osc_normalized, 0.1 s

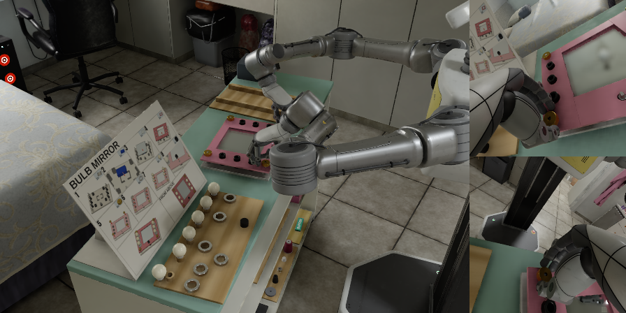R 582 -96 882, 0 0 -100, -90 44 0, 24, tips 16 32 133, 25 71 135, 7 72 135, -11 43 70. L 570 134 881, 0 0 -100, -95 -31 0, 28, tips 15 -30 134, 26 -73 135, 7 -75 135, -11 -43 71. Base. Camera 243 1255 1740, 29 -76 -59, -93 -36 -1

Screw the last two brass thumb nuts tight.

[0.000, 0.000, 0.000, 0.000, 0.000, 0.000, 0.74, -0.002, -0.031, 0.006, 0.002, 0.016, 0.003, 0.000, 0.012, 0.003, 0.000, 0.000, 0.000, -0.002, -0.002, -0.002, 0.000, 0.000, 0.000, 0.76, 0.007, -0.064, -0.017, -0.003, 0.032, -0.007, 0.000, 0.029, -0.010, 0.000, 0.000, -0.011, 0.000, 0.000, 0.000]
